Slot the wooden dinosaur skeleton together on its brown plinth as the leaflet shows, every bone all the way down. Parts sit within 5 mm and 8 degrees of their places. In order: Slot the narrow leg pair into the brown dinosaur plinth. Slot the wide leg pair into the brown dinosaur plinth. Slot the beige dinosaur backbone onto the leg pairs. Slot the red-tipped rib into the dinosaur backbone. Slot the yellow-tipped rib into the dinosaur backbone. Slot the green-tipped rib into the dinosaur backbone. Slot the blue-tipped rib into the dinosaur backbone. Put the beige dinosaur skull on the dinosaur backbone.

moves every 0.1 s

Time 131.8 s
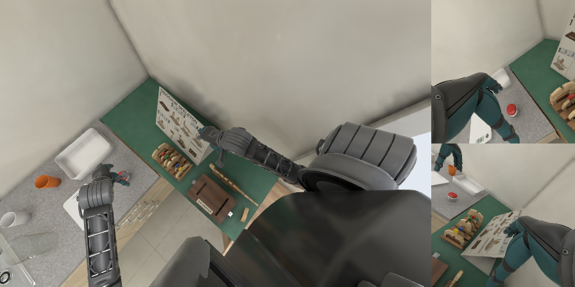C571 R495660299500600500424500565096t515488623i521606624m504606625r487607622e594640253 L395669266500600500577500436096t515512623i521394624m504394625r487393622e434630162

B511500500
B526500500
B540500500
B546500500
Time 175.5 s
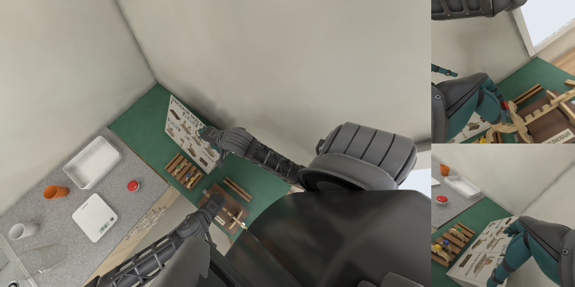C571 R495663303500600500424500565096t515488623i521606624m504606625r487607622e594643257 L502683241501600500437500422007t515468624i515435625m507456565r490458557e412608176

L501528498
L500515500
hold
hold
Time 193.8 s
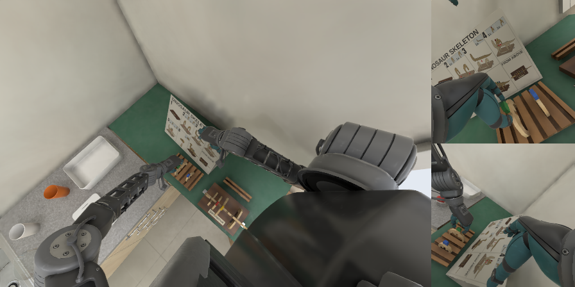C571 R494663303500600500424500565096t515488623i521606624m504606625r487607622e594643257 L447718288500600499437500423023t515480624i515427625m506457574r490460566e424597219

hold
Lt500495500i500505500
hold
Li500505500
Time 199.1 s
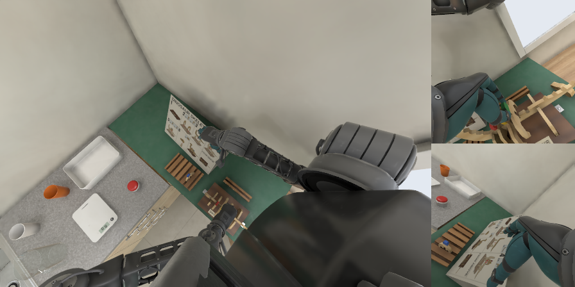C571 R495663303500600500424500565096t515488623i521606624m504606625r487607622e594643257 L514695230501600500437500423009t515471625i516438626m507455565r490458558e417609193

L500513500e504511489
L500514499e505511489
L500514499e505511490
L500514500e505511490
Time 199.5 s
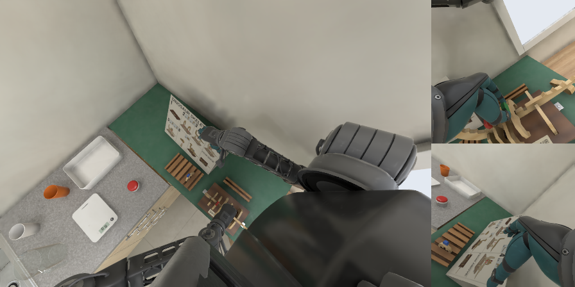C571 R494663303500600500424500565096t515488623i521606624m504606625r487607622e594643257 L514701230501600500437500423009t515471625i516438626m507455565r490458558e418614189

L500513500e505510490
L500508500
L500503500
hold
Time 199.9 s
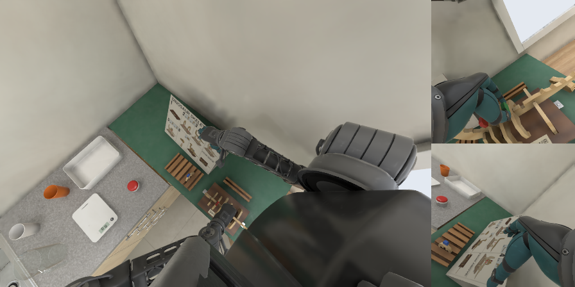C571 R494663303500600500424500565096t515488623i521606624m504606625r487607622e594643257 L514705230501600500437501423009t515471625i516438626m507455565r490458558e420617186

hold
Lt500496499i500504499
Lt501500500i500501500
Lt500502500i500498500
Lt500504500i500496500
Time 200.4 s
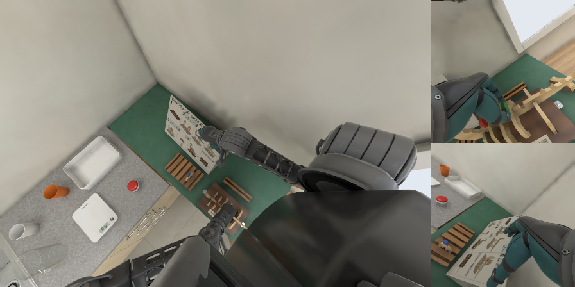C571 R495663303500600500424500565096t515488623i521606624m504606625r487607622e594643257 L514705230501600500437501423011t516472625i515437626m507455565r490458558e420617186

Lt500510500i500489500m500500502r500501502
Lt500508500m500502504r500501505
Lt500504500m500501503r500501506
Li500499500m500500506r500501505
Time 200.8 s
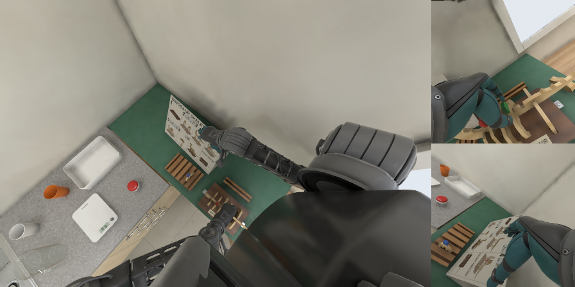C571 R495663303500600500424500565096t515488623i521606624m504606625r487607622e594643257 L514705230501600500437501423024t515480625i515427626m507457568r490459562e420617186

Lm500500506r500500503
Lr500500502
hold
hold
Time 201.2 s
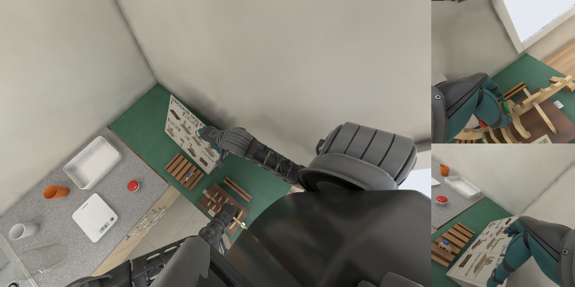C571 R495663303500600500424500565096t515488623i521606624m504606625r487607622e594643257 L514705230501600500437501423023t515480625i515427626m507457574r490460566e420617186

L500492500e499500494
L500485501e497499490
L499480504
L499480510
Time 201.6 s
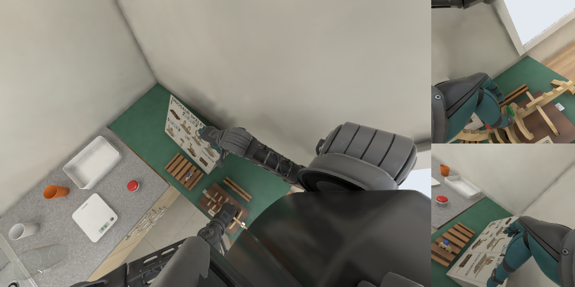C571 R495663303500600500424500565096t515488623i521606624m504606625r487607622e594643257 L514698231501600500437501423023t515480625i515427626m507457574r490460566e419615184

L498481525
L496485539
L490491549
L485496551e501479536
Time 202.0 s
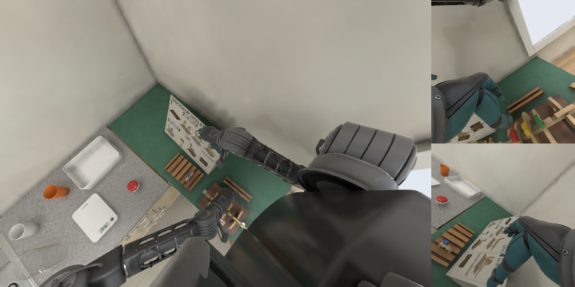C571 R495663303500600500424500565096t515488623i521606624m504606625r487607622e594643257 L512693245501600500437501423023t515480625i515427626m507457574r490460566e418610195

L479502549e500477533
L472507546500500501500
L464511539
L458514532
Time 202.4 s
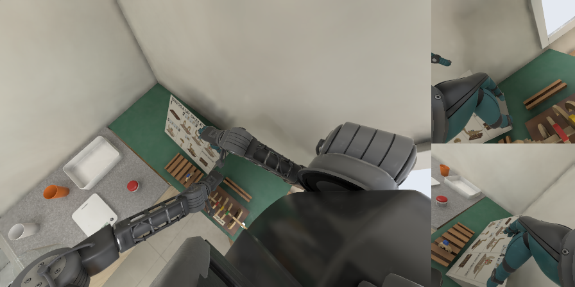C571 R495662303500600500424500565096t515488623i521606624m504606625r487607622e594643257 L500696265500600500437500423023t515480625i515427626m507457574r490460566e418600207

L454517523
L452519516
L449520512
L449520509
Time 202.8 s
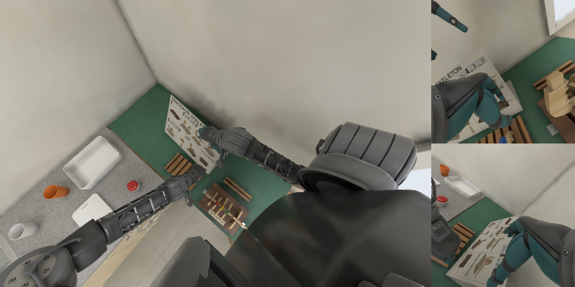C571 R494662303500600500424500565096t515488623i521606624m504606625r487607622e594643257 L480703273500600500437500423023t515480625i515427626m507457574r490460566e416593210

L453520508
L459520507
L472519506
L486517503
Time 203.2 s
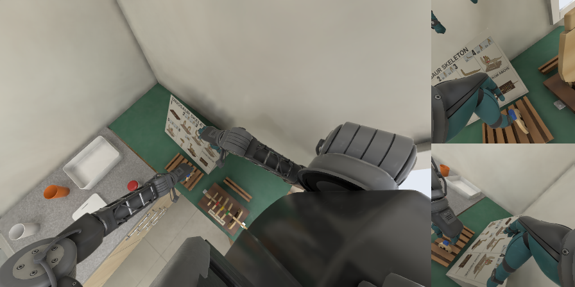C571 R494662303500600500424500565096t515488623i521606624m504606625r487607622e594643257 L462713276500600500437500423023t515480625i515427626m507457574r490460566e418591214

L496511500
hold
L499500501
hold
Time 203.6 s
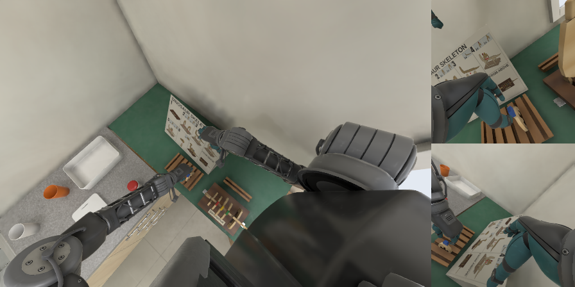C571 R494662303500600500424500565096t515488623i521606624m504606625r487607622e594643257 L461715276500600500437500423023t515480625i515427626m507457574r490460566e419593215

L500501500
L500505500
L500510501
L501513501
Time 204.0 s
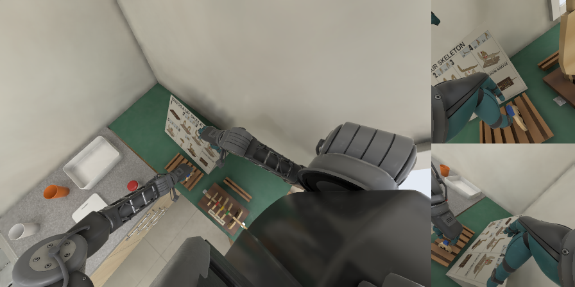C571 R494662303500600500424500565096t515488623i521606624m504606625r487607622e594643257 L461717277500600500437500423023t515480625i515427626m507457574r490460566e420594215

L500514501
L500513500
L500511500
hold
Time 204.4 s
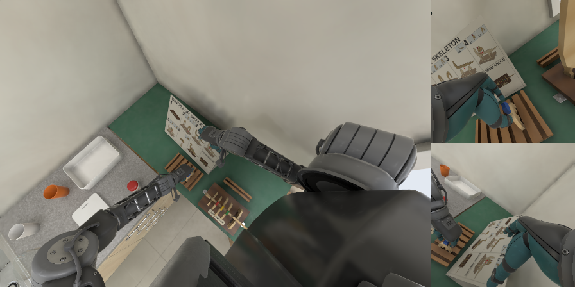C571 R495662303500600500424500565096t515488623i521606624m504606625r487607622e594643257 L461722277500600500437500423023t515480625i515427626m507457574r490460566e423599216

hold
hold
Lt500494500i500507500
L500500500
Lt500494500i500507500
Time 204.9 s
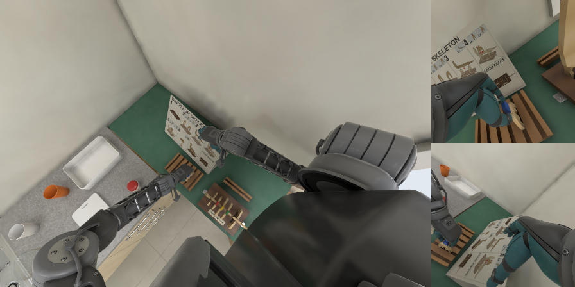C571 R494662303500600500424500565096t515488623i521606624m504606625r487607622e594643257 L461723277500600500437500423016t515476625i515432626m507457574r490460566e423599216

Lt499495500i500508500
Lt499495500i500507500
Lt500495500i501508500
Lt501497499i501505498
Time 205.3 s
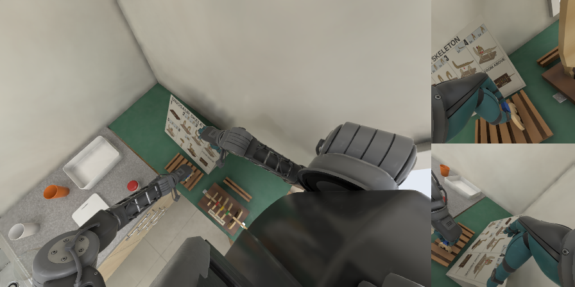C571 R495662303500600500424500565096t515488623i521606624m504606625r487607622e594643257 L461723277500600500437500423010t515472625i515438627m507457574r490460566e423599216

Lt501493498i501509497m500500498r500500498
Lt501492497m500500497r500500497
Lt500490498i501509498m500500497
Lm500500497r500500497
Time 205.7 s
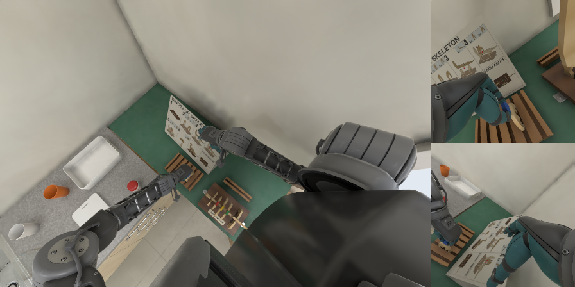C571 R495662303500600500424500565096t515488623i521606624m504606625r487607622e594643257 L461723277500600500437500423009t515472624i515439626m507456572r490459563e423599216

Lm500500497r500500497
hold
L500496500t501491498m500500497r500500497
L500489500
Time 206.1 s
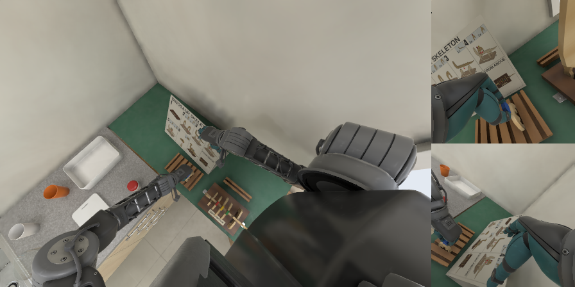C571 R495662303500600500424500565096t515488623i521606624m504606625r487607622e594643257 L461722277500600500437500423009t515472625i515439626m507456569r490459560e422599216

L502479500m500500497r500499498
L506467501
L513458501
L522455500
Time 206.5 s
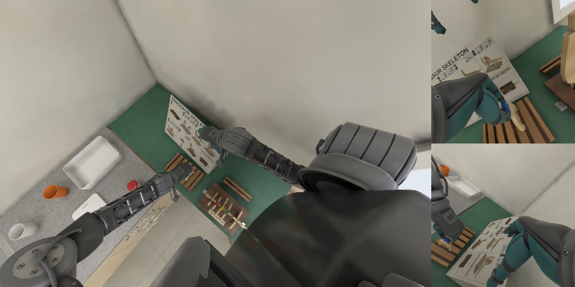C571 R494662303500600500424500565096t515488623i521606624m504606625r487607622e594643257 L464709277500600500437500422009t515472625i515439626m507456565r490459558e417589214

L531456499
L536458497e495477500
L539461494e496486498
L541463491e496494495
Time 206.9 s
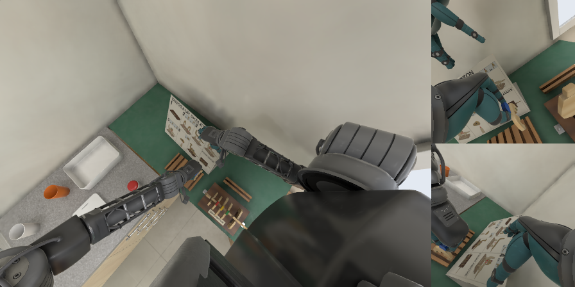C571 R494663303500600500424500565096t515488623i521606624m504606625r487607622e594643257 L479691276500600500437500422009t515472625i515439626m507456565r490458558e415581213

L542467487e497502494
L543469485e499504497
L544472481e501509499
L545475478e503513501
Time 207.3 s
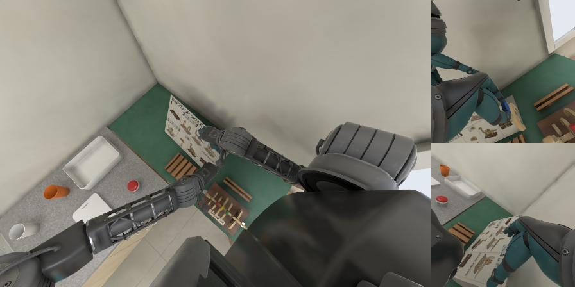C571 R495663303500600500424500565096t515488623i521606624m504606625r487607622e594643257 L497677269500600500437500422009t515472625i515439626m507456565r490458558e414582211

L544479474e506515504
L543482470e508518505
L540488465501500499500
L537493460e509541489
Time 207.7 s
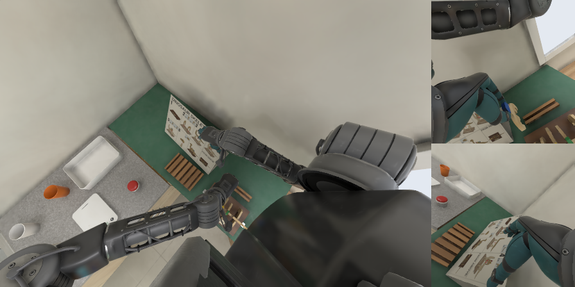C571 R495663303500600500424500565096t515488623i521606624m504606625r487607622e594643257 L515670256501600500437501422009t515472625i515439626m507456565r490458558e417591212

L530501456e509543484
L522509454
L510518455
L500526458
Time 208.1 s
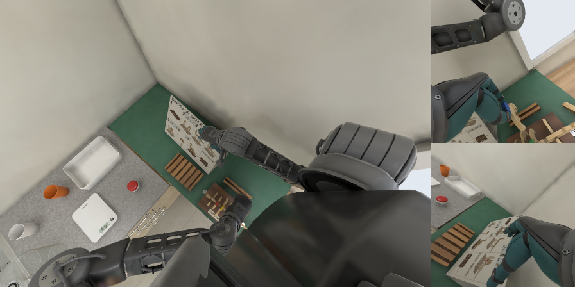C571 R495662303500600500424500565096t515488623i521606624m504606625r487607622e594643257 L525673237501600501437501422009t515472625i515439626m507456565r490458558e420607204

L492533465
L488539474e497518455
L488537483e500520452
L493530491e504518462
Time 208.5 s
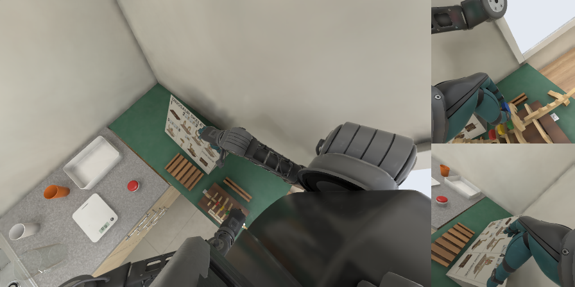C571 R494663303500600500424500565096t515488623i521606624m504606625r487607622e594643257 L521686226501600501437501422009t515472625i515439626m507456565r490458558e419616186

L497519498e505512478
hold
hold
L500500500
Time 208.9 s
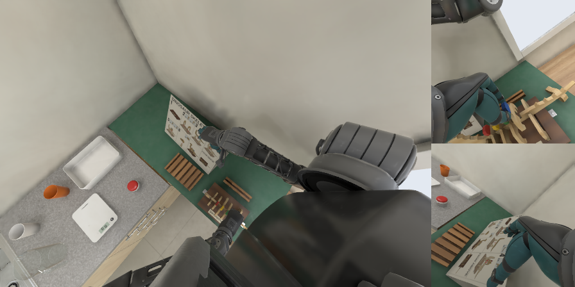C571 R494662303500600500424500565096t515488623i521606624m504606625r487607622e594643257 L520693225501600501437501423009t515472625i515439626m507456565r490458558e420618180

hold
L501501500
L501502500501499499500t502491498m500499499r500499499e503504490
L501504500501499498500e504506484
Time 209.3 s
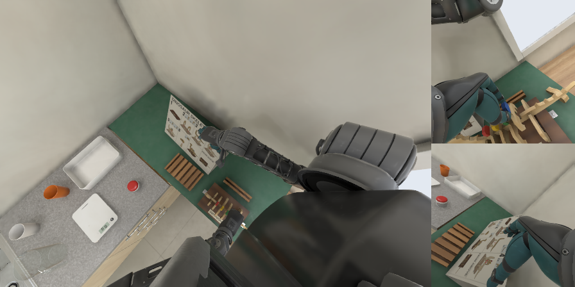C571 R494663303500600500424500565096t515488623i521606624m504606625r487607622e594643257 L520694225502600501437502422009t515472625i515439626m507456565r490458557e421619178

L500506499e504506486
L500509501
L500512500
L500513500
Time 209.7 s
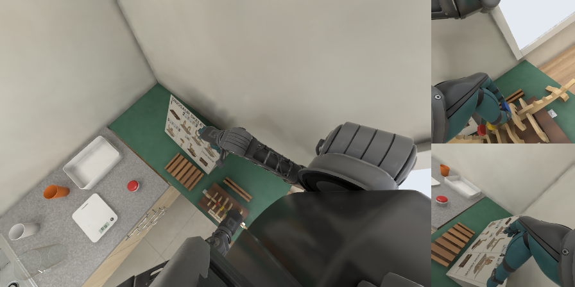C571 R495663303500600500424500565096t515488623i521606624m504606625r487607622e594643257 L520698225503600501437503422010t516472625i515439626m507455565r490458557e422622175

L500514500
L500514500
L500514500
L500511500
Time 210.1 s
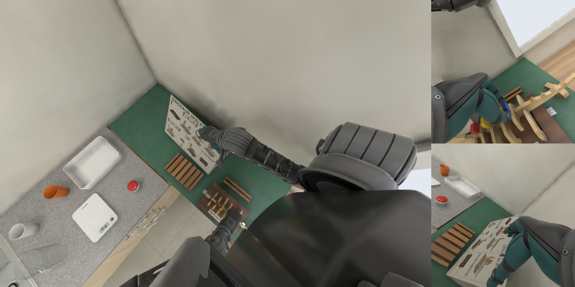C571 R494663303500600500424500565096t515488623i521606624m504606625r487607622e594643257 L520704225503600501437503422010t516472625i515439626m507455565r490458557e424624174

L500505500
hold
hold
L500500500t500495499i501505499
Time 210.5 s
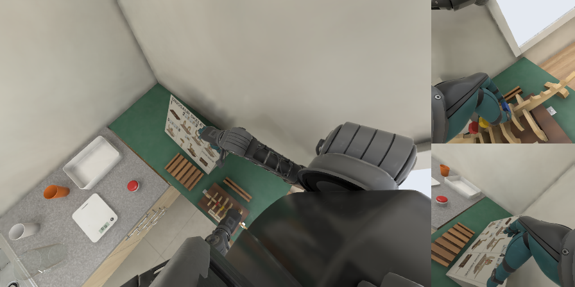C571 R495663303500600500424500565096t515488623i521606624m504606625r487607622e594643257 L520705225503600501437503422010t516472625i515439626m507455565r490458557e424624174

Lt499500500i500501500
Lt500502500i500498500
Lt500504500i499496500
Lt500510500i499487499m500500502r500501502
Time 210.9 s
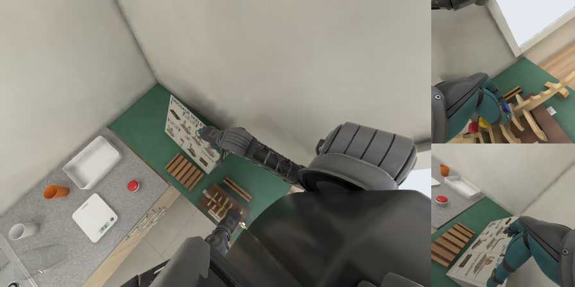C571 R495663303500600500424500565096t515488623i521606624m504606625r487607622e594643257 L520705225503600501437503422014t515475625i515436627m507455565r490458557e424624174

Lt500510500i500487499m500501505r500501505
Lt500504499i500492499m499500504r500501505
Lt500499499m499501506r500501506
Li500501500m500501505
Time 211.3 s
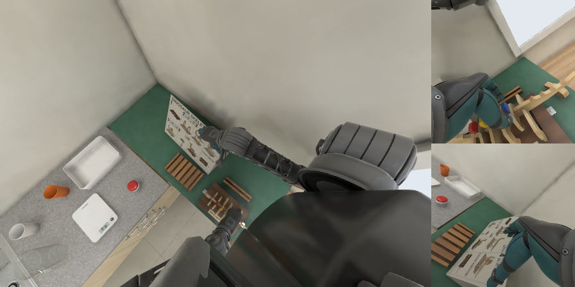C571 R495663303500600500424500565096t515488623i521606624m504606625r487607622e594643257 L520705225503600501437503422025t515481624i515426626m506456571r490459564e424624174

Lm500500502r500501503
Lm500500502
Lr500500501
Lm500500502
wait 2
L500493500
